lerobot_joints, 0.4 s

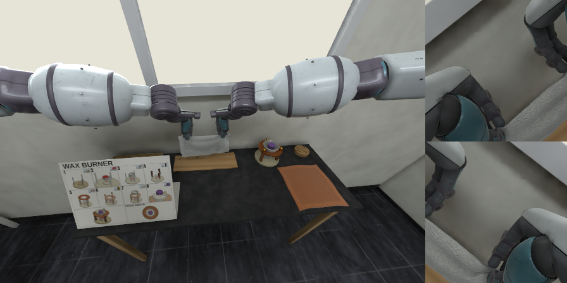R joints 124 45 -116 118 58 -59 77, 675 -100 272, 0 0 -100, 99 16 0, 3, tips 22 51 151, 30 74 154, 6 73 153. L joints 121 41 -112 118 57 -63 79, 673 65 273, 0 1 -100, -99 16 0, 0, tips 23 -51 151, 30 -71 154, 6 -69 153. Torso joints 529. Base. Head -5 42. Camera 161 -7 692, 74 -6 -67, -9 -100 0
{"right_j1.pos": 123.7, "right_j2.pos": 44.7, "right_j3.pos": -115.7, "right_j4.pos": 118.4, "right_j5.pos": 57.9, "right_j6.pos": -58.7, "right_j7.pos": 76.7, "right_grip.pos": 2, "right_thumb_x.pos": 22.5, "right_thumb_y.pos": 50.6, "right_thumb_z.pos": 150.9, "right_index_x.pos": 29.7, "right_index_y.pos": 73.9, "right_index_z.pos": 153.8, "right_middle_x.pos": 5.9, "right_middle_y.pos": 73.5, "right_middle_z.pos": 152.9, "left_j1.pos": 120.6, "left_j2.pos": 41.4, "left_j3.pos": -111.6, "left_j4.pos": 117.9, "left_j5.pos": 56.9, "left_j6.pos": -62.8, "left_j7.pos": 78.6, "left_grip.pos": 0, "left_thumb_x.pos": 22.6, "left_thumb_y.pos": -50.6, "left_thumb_z.pos": 151.4, "left_index_x.pos": 30.1, "left_index_y.pos": -70.9, "left_index_z.pos": 153.9, "left_middle_x.pos": 6.0, "left_middle_y.pos": -69.4, "left_middle_z.pos": 152.6, "t1.pos": 529.4, "forward.pos": 0.0, "left.pos": 0.0, "turn_left.pos": 0.0, "pan.pos": -5.0, "tilt.pos": 42.0}

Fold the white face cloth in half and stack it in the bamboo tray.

{"right_j1.pos": 123.2, "right_j2.pos": 44.5, "right_j3.pos": -115.8, "right_j4.pos": 117.6, "right_j5.pos": 57.9, "right_j6.pos": -58.3, "right_j7.pos": 76.4, "right_grip.pos": 0, "right_thumb_x.pos": 23.7, "right_thumb_y.pos": 67.7, "right_thumb_z.pos": 143.9, "right_index_x.pos": 29.3, "right_index_y.pos": 60.2, "right_index_z.pos": 148.8, "right_middle_x.pos": 6.3, "right_middle_y.pos": 69.6, "right_middle_z.pos": 151.2, "left_j1.pos": 120.1, "left_j2.pos": 41.3, "left_j3.pos": -111.6, "left_j4.pos": 117.2, "left_j5.pos": 56.7, "left_j6.pos": -62.5, "left_j7.pos": 78.2, "left_grip.pos": 0, "left_thumb_x.pos": 24.3, "left_thumb_y.pos": -67.7, "left_thumb_z.pos": 144.8, "left_index_x.pos": 29.4, "left_index_y.pos": -56.9, "left_index_z.pos": 148.7, "left_middle_x.pos": 6.2, "left_middle_y.pos": -65.4, "left_middle_z.pos": 150.7, "t1.pos": 530.4, "forward.pos": 0.0, "left.pos": 0.0, "turn_left.pos": 0.0, "pan.pos": -5.0, "tilt.pos": 42.0}
